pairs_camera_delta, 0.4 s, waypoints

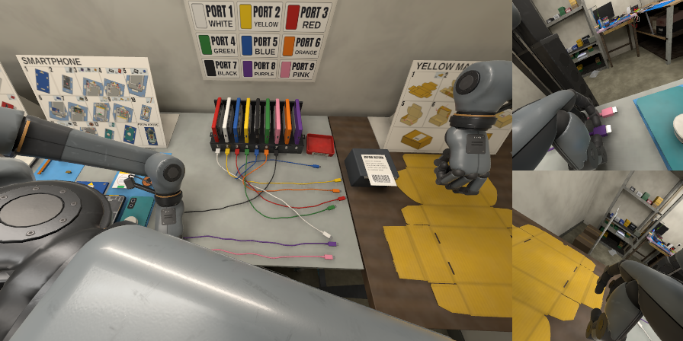R 465 23 472, 9 53 84, -11 85 -52, 13, tips 17 26 108, 26 67 109, 6 44 75, -13 40 67. L -253 197 555, -21 59 78, -22 -81 55, 3, tips 17 -32 107, 25 -59 109, 6 -44 66, -13 -41 58. Base. Head 18 58. Camera 576, 0 -54 -84

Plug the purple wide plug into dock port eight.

R: position x=+0 y=+0 z=+0 grip=+1 thumb thumb_x=+0 thumb_y=-1 thumb_z=+0 index index_x=+0 index_y=+0 index_z=+0 middle middle_x=+0 middle_y=+0 middle_z=-1 ring ring_x=+0 ring_y=+0 ring_z=+0 | L: position x=+38 y=-58 z=-29 rotation rx=-0.1 ry=+6.2 rz=+10.3 grip=-3 thumb thumb_x=+1 thumb_y=-10 thumb_z=-4 index index_x=-1 index_y=+11 index_z=-6 middle middle_x=+0 middle_y=-1 middle_z=-3 ring ring_x=+0 ring_y=-1 ring_z=-2 | base forward=+0 left=+0 turn_left=+0.0 | head pan=+0.1 tilt=+0.0
